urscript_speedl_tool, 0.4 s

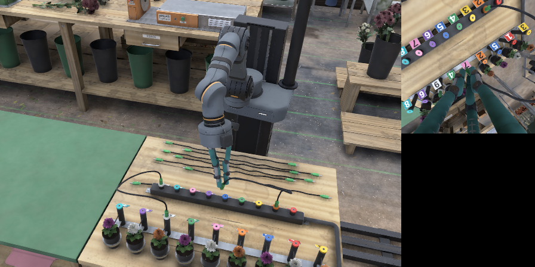R 84 837 787, 15 94 -30, 99 -15 1, 15. Base. Camera 1861, 1 63 78, 100 -2 0

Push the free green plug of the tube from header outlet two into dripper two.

speedl(in_tool([-0.140, 0.105, 0.114, -0.18, -0.41, 0.18]), a=5)
rq_move(255)
set_base([0.000, 0.000, 0.000])
